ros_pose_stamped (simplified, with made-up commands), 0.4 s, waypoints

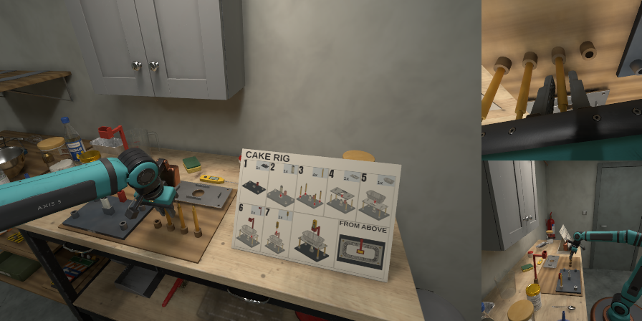R 470 -249 77, 33 -4 -94, 11 99 0, 22. Base. Camera -114 -593 611, 86 14 -49, 14 -99 -5
pose: {position: {x: 0.4697, y: -0.2490, z: 0.0765}, orientation: {x: 0.056, y: 0.984, z: -0.010, w: 0.169}}
gripper: {position: 0.0220}
base: {forward: 0.0000, left: 0.0000, turn_left: 0.000}

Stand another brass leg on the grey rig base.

pose: {position: {x: 0.4699, y: -0.2485, z: 0.0834}, orientation: {x: 0.056, y: 0.984, z: -0.009, w: 0.168}}
gripper: {position: 0.0000}
base: {forward: 0.0001, left: 0.0003, turn_left: 0.000}
